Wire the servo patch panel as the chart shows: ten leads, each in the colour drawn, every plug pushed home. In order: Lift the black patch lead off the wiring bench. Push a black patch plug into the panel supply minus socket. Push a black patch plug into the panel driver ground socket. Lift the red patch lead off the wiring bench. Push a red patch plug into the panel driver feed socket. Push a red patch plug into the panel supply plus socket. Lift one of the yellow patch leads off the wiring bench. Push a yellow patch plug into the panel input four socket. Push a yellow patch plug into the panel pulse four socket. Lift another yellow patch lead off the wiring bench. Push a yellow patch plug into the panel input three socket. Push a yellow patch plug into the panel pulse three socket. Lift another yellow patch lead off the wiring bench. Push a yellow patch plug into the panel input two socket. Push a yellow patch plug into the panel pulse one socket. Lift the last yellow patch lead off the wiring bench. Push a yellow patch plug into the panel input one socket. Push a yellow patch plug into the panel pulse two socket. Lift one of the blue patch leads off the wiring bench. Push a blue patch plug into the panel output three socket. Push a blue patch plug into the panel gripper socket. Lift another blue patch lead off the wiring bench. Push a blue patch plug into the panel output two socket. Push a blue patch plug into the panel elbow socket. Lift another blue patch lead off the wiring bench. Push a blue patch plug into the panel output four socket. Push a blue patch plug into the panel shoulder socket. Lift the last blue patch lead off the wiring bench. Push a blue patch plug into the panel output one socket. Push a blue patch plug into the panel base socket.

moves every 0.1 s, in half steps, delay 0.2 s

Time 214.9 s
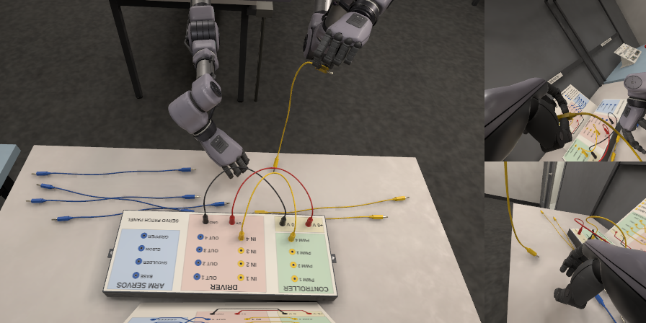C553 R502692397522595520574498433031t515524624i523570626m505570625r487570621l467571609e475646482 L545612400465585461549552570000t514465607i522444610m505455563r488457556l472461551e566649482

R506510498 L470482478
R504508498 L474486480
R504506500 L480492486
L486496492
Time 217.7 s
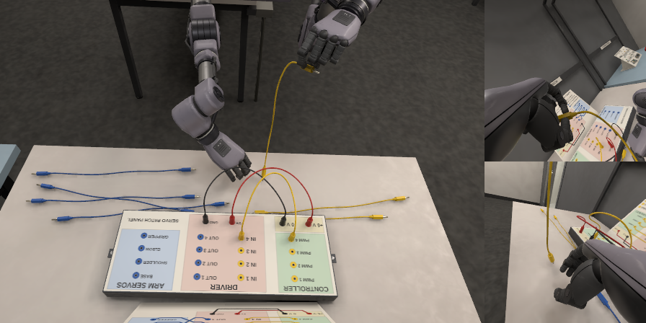C553 R503695397522595520574498432031t515524624i523570626m505570625r487570621l467571609e476645481 L536608393464585461550553569000t516465608i522445610m505455563r488457556l472460550e560640479

hold
hold
hold
hold
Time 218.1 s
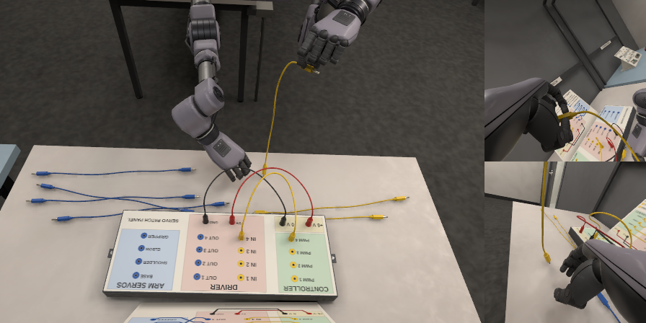C553 R503695397522595520574498432031t515524624i523570626m505570625r487570621l467571609e476645481 L536608393464585461550553569000t516465608i522445610m505455563r488457556l472460550e560640479

hold
hold
Lt504484492i499518486
hold
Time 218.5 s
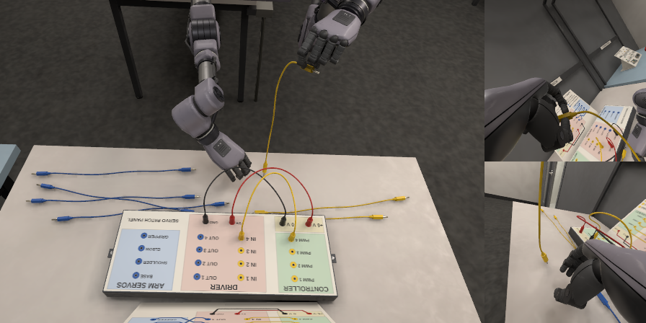C553 R503695397522595520574498432031t515524624i523570626m505570625r487570621l467571609e476645481 L536608393464585461550553569000t516465608i522445610m505455563r488457556l472460550e560640479

hold
hold
hold
R504504498498500498500
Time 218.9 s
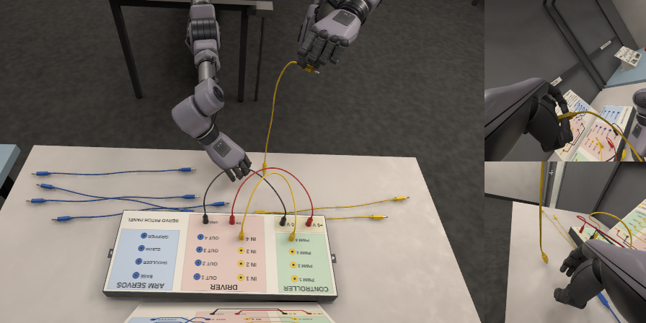C553 R503695397522595520574498432031t515524624i523570626m505570625r487570621l467571609e476645481 L536608393464585461550553569000t515465608i522445610m505455563r488457556l472460550e560640479

R510508496494498494500 L500498500
R520514494490496492500
R528516490486494488500 L500498500
R538514488486494486500 L500498500500502500500
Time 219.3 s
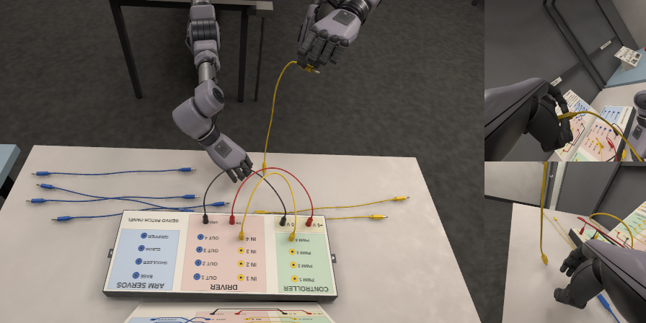C553 R505696396524595518574493433031t515524624i523570626m505570625r487570621l467571609e476645481 L536607393464585461550553569000t515465608i522445610m505455563r488457556l472460550e560640479

R544510488484494488500 L500496500
R546502494488496492500
R546500504492496494500
R538502516496496496500
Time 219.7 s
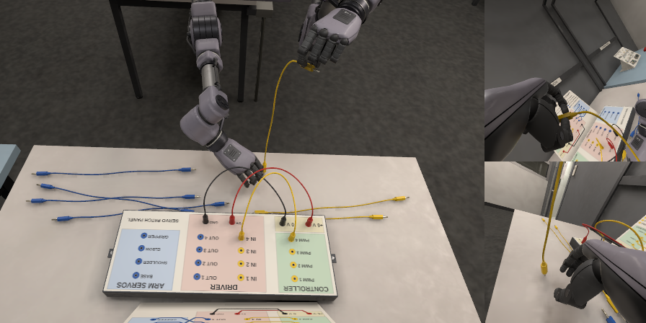C553 R512698393531595509576481438031t515524624i523570626m505570625r487570621l467571609e477642480 L536607393464585461551553568000t515465608i522445610m505455563r488457556l472460550e561640479

R528506526
R516506524
R508504518
hold
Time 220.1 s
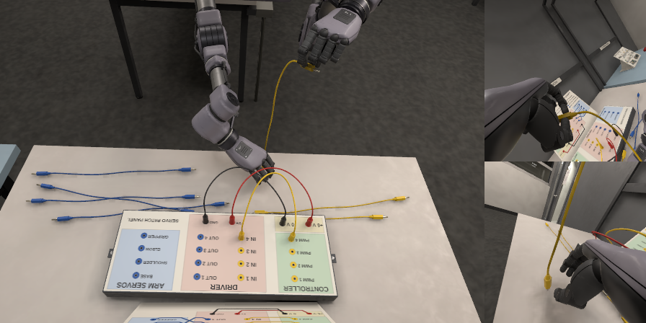C553 R521699397534594507577477440031t515524624i523570626m505570625r487570621l467571609e481651485 L536607393464585461551553568000t515465608i522445610m505455563r488457556l472460550e561640479

R500500502
hold
hold
hold
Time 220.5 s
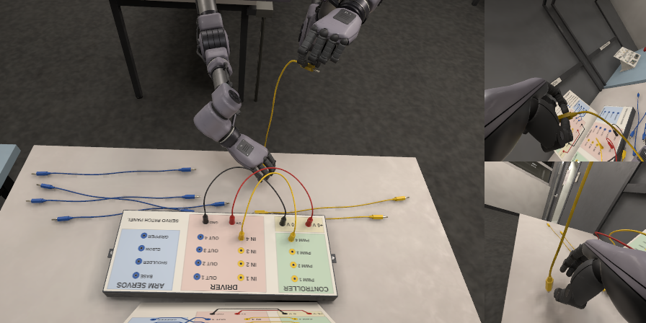C553 R522699398534594507577477440031t515524624i523570626m505570625r487570621l467571609e483656487 L536607393464585461551553568000t515465608i522445610m505455563r488457556l472460550e561640479

hold
R496500498502500502500
R492498496506498504500 L500502500
R488496502510492508500
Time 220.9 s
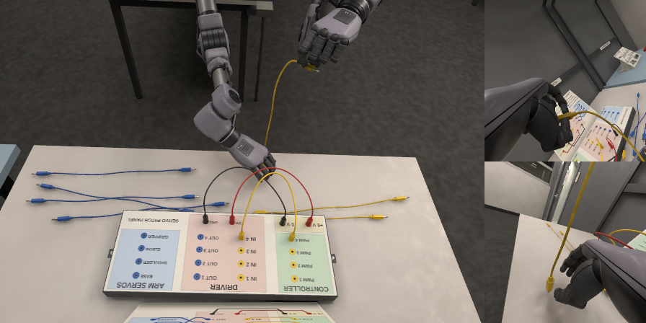C553 R522699398534594507577477440031t515524624i523570626m505570625r487570621l467571609e483656487 L536607393464585461551553568000t515465608i522445610m505455563r488457556l472460550e561640479

R486496510514490510500 L500502500
R498498520510492508500 L500502500
R510502526
R514506526
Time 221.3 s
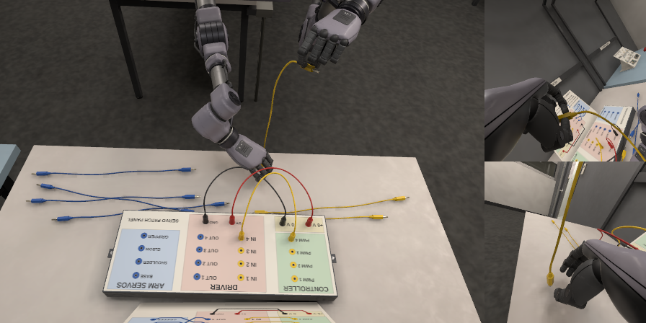C553 R519699400528595516581486443031t515524624i523570626m505570625r487570621l467571609e482648483 L536607393464585461551553568000t515465608i522445610m505455563r488457556l472460550e561640479

R508504516
R504500504
hold
hold
